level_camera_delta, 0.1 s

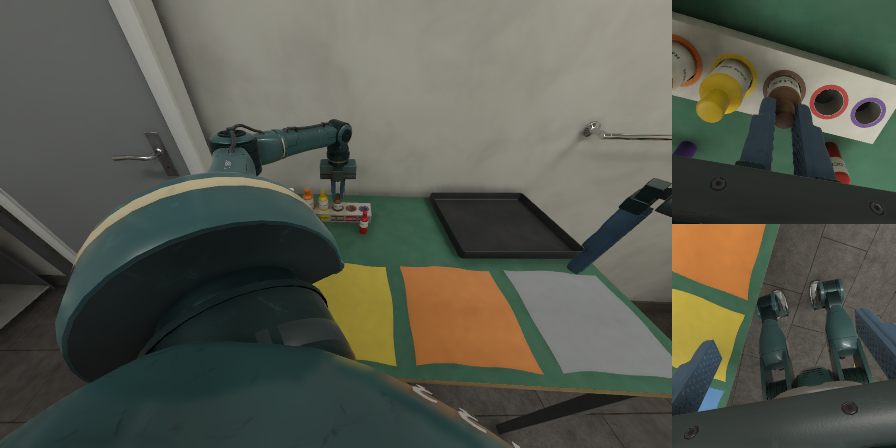R 273 171 89, 0 100 0, 50 0 -87, 110. L 6 429 639, 0 100 0, 100 0 0, 15. Base. Head 60 41. Camera 521, 0 66 75, 100 0 0

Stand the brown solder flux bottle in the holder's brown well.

R500500500 L500503500500500500485 B500500500 E499500
